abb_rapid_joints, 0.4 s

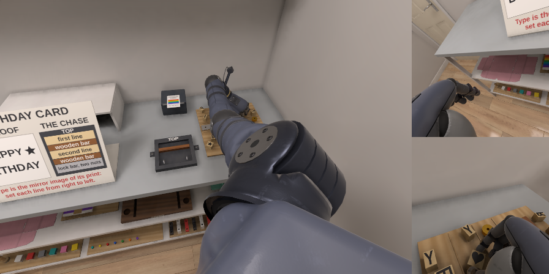R joints 38 39 45 31 -49 -91 142, 295 -785 32, -4 -45 -89, -100 10 0, 12, tips 15 27 124, 15 66 126, 7 43 74, -10 40 66, -21 40 59. L joints 57 46 -70 95 39 -62 54, 611 227 99, 0 0 -100, -100 0 0, 96, tips 15 12 123, 21 -106 124, 4 -106 125, -13 -107 122, -28 -104 102. Torso joints 794. Base. Head -60 48. Camera 89 -68 653, 33 -58 -75, -87 -50 0
T_ROB_R: MoveAbsJ [38.2,38.7,44.8,30.9,-49.0,-91.0,141.7], vmax, fine, tool0;
T_ROB_R: g_MoveTo 12.2;
T_ROB_R: Set_thumb [14.8,27.3,124.5];
T_ROB_R: Set_index [14.9,65.6,126.0];
T_ROB_R: Set_middle [6.7,43.3,74.0];
T_ROB_R: Set_ring [-9.7,40.3,65.8];
T_ROB_R: Set_little [-21.1,39.5,59.3];
T_ROB_L: MoveAbsJ [57.2,46.2,-70.4,95.1,38.5,-62.4,53.6], vmax, fine, tool0;
T_ROB_L: g_MoveTo 96.0;
T_ROB_L: Set_thumb [15.0,12.0,123.1];
T_ROB_L: Set_index [21.1,-105.6,124.2];
T_ROB_L: Set_middle [4.0,-106.2,125.3];
T_ROB_L: Set_ring [-12.6,-106.9,121.5];
T_ROB_L: Set_little [-28.2,-104.4,102.2];
Set_torso [794.0];
Set_base [0.0,0.0,0.0];
Set_head [-60.3,48.3];

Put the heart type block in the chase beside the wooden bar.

T_ROB_R: MoveAbsJ [38.1,38.7,44.9,31.0,-48.9,-91.0,141.7], vmax, fine, tool0;
T_ROB_R: g_MoveTo 0.0;
T_ROB_R: Set_thumb [15.9,39.3,120.7];
T_ROB_R: Set_index [17.0,53.4,122.0];
T_ROB_R: Set_middle [6.7,43.3,71.1];
T_ROB_R: Set_ring [-9.7,40.3,62.8];
T_ROB_R: Set_little [-21.1,39.5,56.3];
Set_head [-60.2,48.3];
